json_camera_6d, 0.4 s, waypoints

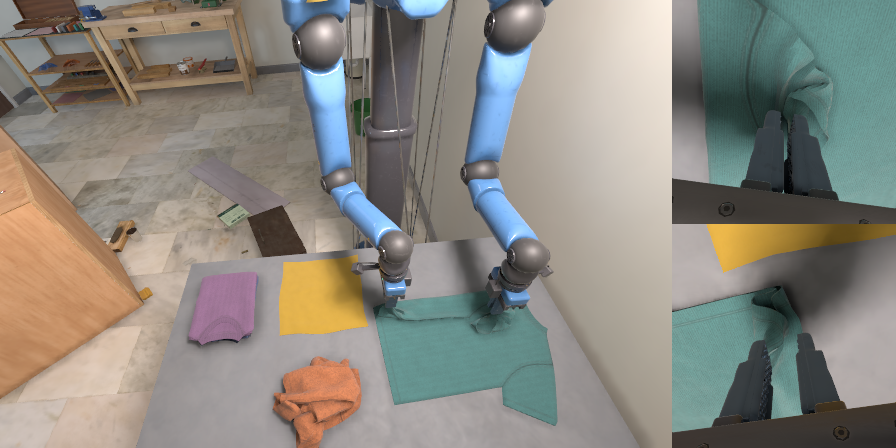R 147 204 859, 6 69 73, -6 -72 69, 24. L 424 220 829, 6 68 73, 6 72 -69, 9. Base. Camera 1643, -6 -68 -73
{"right": {"position": [0.147, 0.204, 0.859], "rotation": [-0.996, 0.087, 0.003, -0.061, -0.723, 0.688], "gripper": 0.024}, "left": {"position": [0.424, 0.220, 0.829], "rotation": [0.996, -0.090, -0.001, 0.065, 0.723, -0.688], "gripper": 0.009}, "base": [0.000, 0.000, 0.000]}

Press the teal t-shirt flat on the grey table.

{"right": {"position": [0.133, 0.213, 0.884], "rotation": [-0.996, 0.087, 0.003, -0.058, -0.694, 0.718], "gripper": 0.004}, "left": {"position": [0.436, 0.222, 0.852], "rotation": [0.996, -0.089, -0.001, 0.062, 0.694, -0.717], "gripper": 0.007}, "base": [0.000, 0.000, 0.000]}
